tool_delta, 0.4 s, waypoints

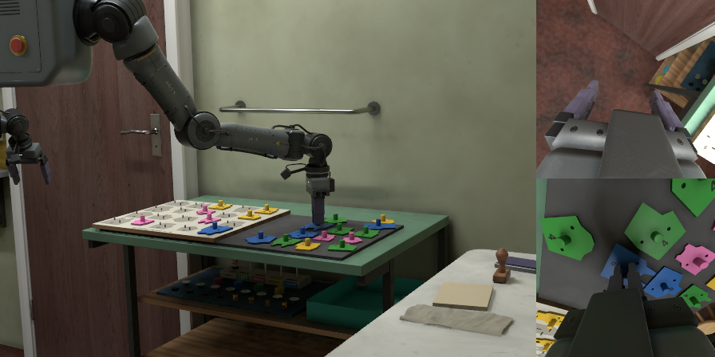R 126 466 2153, 0 100 0, 14 0 -99, 12. L -757 372 2448, 6 91 42, 99 0 -14, 94. Base. Camera 503, 0 16 99, 100 3 0

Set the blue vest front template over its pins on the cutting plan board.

R436475461500500456488 L500500500 B500500500
